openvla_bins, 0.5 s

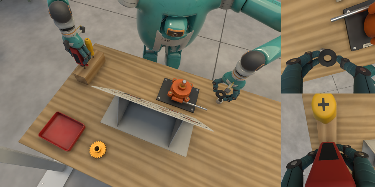R -290 -169 758, -3 51 86, 92 34 -17, 35, tips 0 -26 145, 12 26 147, -12 26 146. L 390 0 761, -3 49 87, -74 -60 31, 40, tips 0 29 145, 12 -28 146, -12 -29 146. Base. Camera 727, 3 -50 -87

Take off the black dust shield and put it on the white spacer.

128 128 128 128 128 128 42 128 128 128 128 128 128 128 128 128 141 148 157 128 129 127 51 128 134 130 128 124 129 128 122 129 128 128 128
